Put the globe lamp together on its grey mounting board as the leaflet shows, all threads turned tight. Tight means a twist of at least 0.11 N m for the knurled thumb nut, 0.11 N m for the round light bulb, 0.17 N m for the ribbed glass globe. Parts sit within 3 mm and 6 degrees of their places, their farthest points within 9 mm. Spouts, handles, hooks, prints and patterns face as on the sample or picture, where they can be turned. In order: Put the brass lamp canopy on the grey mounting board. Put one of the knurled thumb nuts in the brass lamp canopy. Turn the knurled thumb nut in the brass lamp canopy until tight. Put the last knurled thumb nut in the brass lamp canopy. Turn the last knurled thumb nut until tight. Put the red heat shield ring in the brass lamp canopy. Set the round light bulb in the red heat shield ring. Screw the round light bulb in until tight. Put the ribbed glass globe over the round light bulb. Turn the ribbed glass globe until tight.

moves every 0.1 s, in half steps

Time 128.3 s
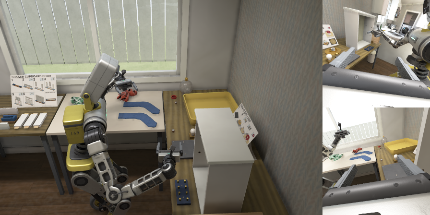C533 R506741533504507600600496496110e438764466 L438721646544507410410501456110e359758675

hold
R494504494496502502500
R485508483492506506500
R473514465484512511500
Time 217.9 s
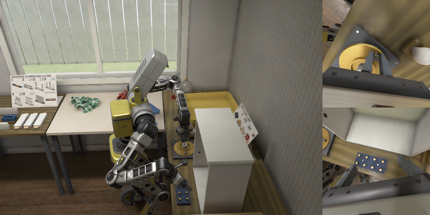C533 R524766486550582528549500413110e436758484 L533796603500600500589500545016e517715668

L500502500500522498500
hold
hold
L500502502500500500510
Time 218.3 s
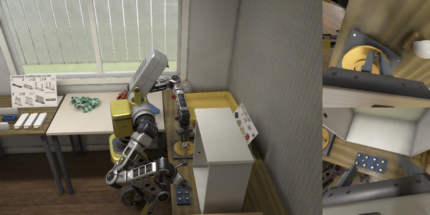C533 R524766486550582528549500413110e436758484 L533796603500600500593500536016e517714668

hold
L500500500
L502498500500498498500
L502498500500492498500
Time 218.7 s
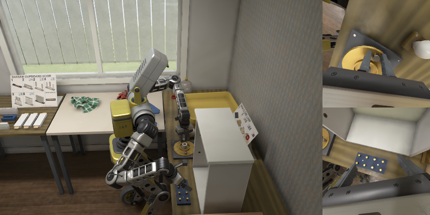C533 R524766486550582528549500413110e436758484 L533796603500600500593500536026e517715668

L500500500500454500500
L500500500500412500500
L500500500500392500500
L500500500500388500500
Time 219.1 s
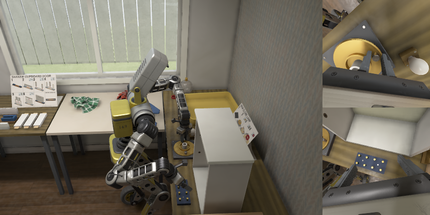C533 R524766486550582528549500413110e436758484 L533796603500600500562500578026e516716669

L500500500500388500500
L504500498500388498500
L506500496500388498500
L500500498500388500500
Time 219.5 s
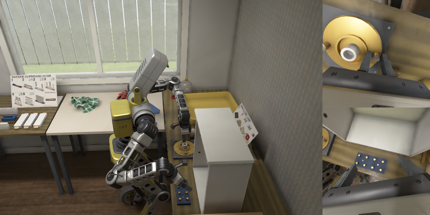C533 R524766486550582528549500413110e436758484 L532797603499600501485499599026e516719669

L502498498498388498500e498506502
L508498498498388496500
L510498498500388496500
L502502500500386500500
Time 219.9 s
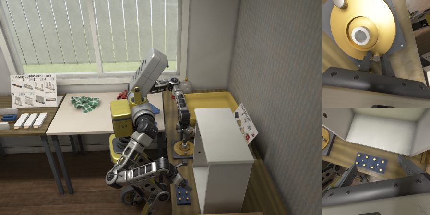C533 R524766486550582528549500413110e436758484 L533796603500600500417500556026e515721670

L500500500500386500500
L500500500500388500500
L500500500500390498500
L500500500500388498500
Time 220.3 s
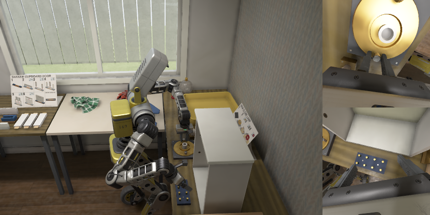C533 R524766486550582528549500413110e436758484 L533796603500600500403500477026e515724670

L500500500500388500500e498510500
L500500500500388500500
L498500500500388500500
L498500500500388500500
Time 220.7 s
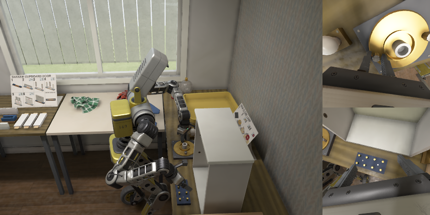C533 R524766486550582528549500413110e436758484 L532796603499600500451500413026e514727671

L504500498500388498500
L508500498500388498500
L504500498500388498500
L502500498500388498500
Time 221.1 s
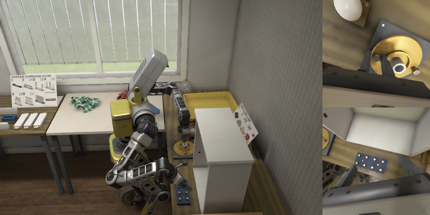C533 R524766486550582528549500413110e436758484 L532796603499600501531501405026e512731672

L504500498500388498500e496514500
L508500496500388498500
L500500498500388498500
L498500500500394498500
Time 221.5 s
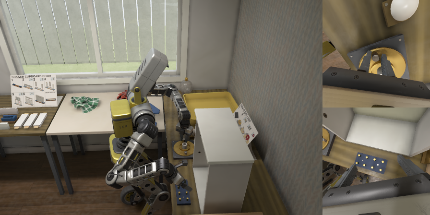C533 R524766486550582528549500413110e436758484 L533796603500600500591500458026e511735671

L500500502500420500500
L500500500500452500500
L500500500500478500500
hold
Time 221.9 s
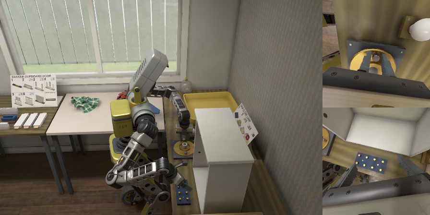C533 R524766486550582528549500413110e436758484 L533796603500600500600500498026e510738671

hold
L500500500500502500483
hold
L500500500500500500500
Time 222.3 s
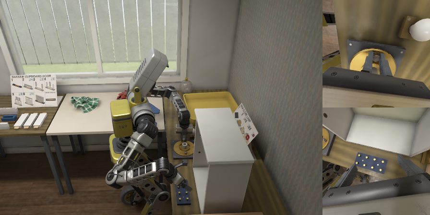C533 R524766486550582528549500413110e436758484 L533796603500600500600500498017e510738671

hold
L500500500500508500500
L500500500500546500500
L500500500500586500500
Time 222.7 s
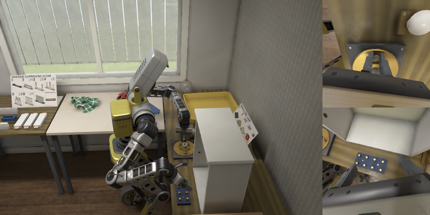C533 R524766486550582528549500413110e436758484 L533796603500600500597500475017e511737671

L500500500500606500500
L500500500500612500500e510470500
L500500500500612500500
L500500500500612500500
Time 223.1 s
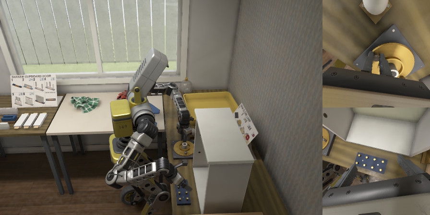C533 R524766486550582528549500413110e436758484 L533796603500600500548500412017e512732672

L500500500500612500500
L500500500500612500500
L500500500500612500500
L500500500502612500500
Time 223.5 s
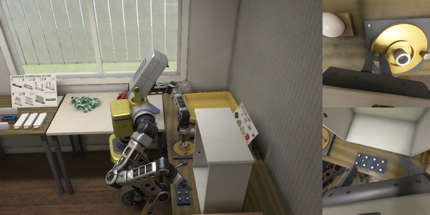C533 R524766486550582528549500413110e436758484 L533796603500600500468500405017e513728671

L500500500502610500500
L500500500502610500500
L500500500502612500500
L500500500502612500500
